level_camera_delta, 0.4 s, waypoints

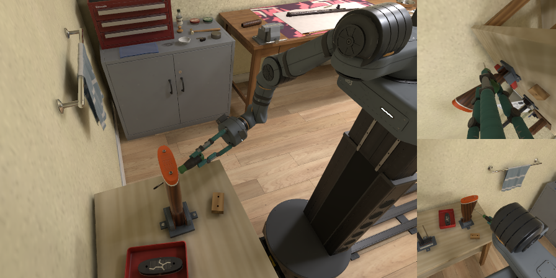R -43 674 572, -77 16 -61, 8 98 16, 37. Base. Camera 777, 0 71 70, 100 0 0

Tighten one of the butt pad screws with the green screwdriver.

R499428496561482504463
